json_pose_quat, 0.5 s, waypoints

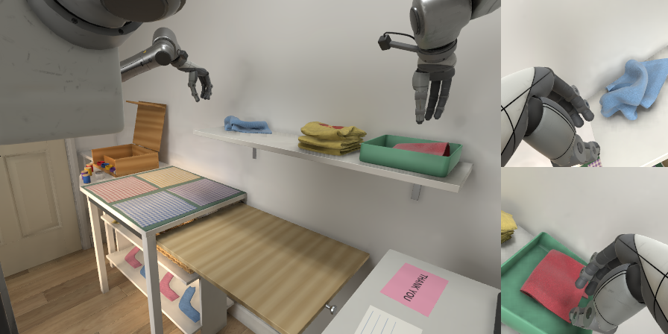R 695 -387 1232, 12 0 -99, 99 6 12, 25, tips 15 30 135, 25 72 135, 6 71 135, -11 72 131. L 633 366 1235, 17 0 -98, -98 -5 -17, 28, tips 15 -29 134, 25 -73 136, 7 -73 135, -12 -74 132. Base. Camera -69 -563 1299, 70 66 -29, 69 -72 2
{"right": {"position": [0.695, -0.387, 1.232], "rotation": [0.041, 0.685, 0.726, 0.042], "gripper": 0.025, "thumb": [0.015, 0.030, 0.135], "index": [0.025, 0.072, 0.135], "middle": [0.006, 0.071, 0.135], "ring": [-0.011, 0.072, 0.131]}, "left": {"position": [0.633, 0.366, 1.235], "rotation": [0.061, -0.722, 0.686, -0.063], "gripper": 0.028, "thumb": [0.015, -0.029, 0.134], "index": [0.025, -0.073, 0.136], "middle": [0.007, -0.073, 0.135], "ring": [-0.012, -0.074, 0.132]}, "base": [0.000, 0.000, 0.000]}

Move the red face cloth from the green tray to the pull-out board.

{"right": {"position": [0.733, -0.373, 1.161], "rotation": [0.018, 0.695, 0.719, 0.017], "gripper": 0.028, "thumb": [0.015, 0.029, 0.134], "index": [0.025, 0.073, 0.135], "middle": [0.006, 0.073, 0.135]}, "left": {"position": [0.633, 0.366, 1.234], "thumb": [0.015, -0.028, 0.134], "middle": [0.007, -0.074, 0.135]}}
